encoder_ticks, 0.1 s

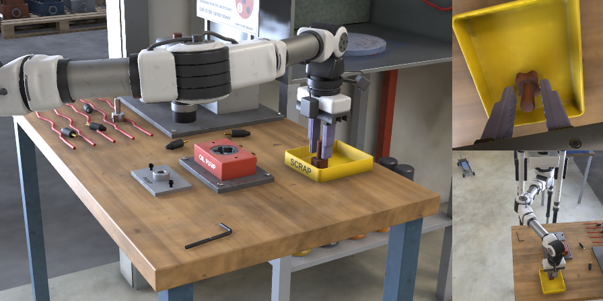R joints 35 95 -95 63 -83 88 24, 891 -42 42, 1 0 -100, 7 -100 0, 29. Torso joints 584. Base. Camera 111 -1075 528, 45 82 -36, 88 -48 1
2446,3130,970,2761,1099,3047,2315,29,584,0,0,2048

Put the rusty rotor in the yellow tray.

2447,3130,971,2761,1099,3047,2315,30,584,0,0,2048
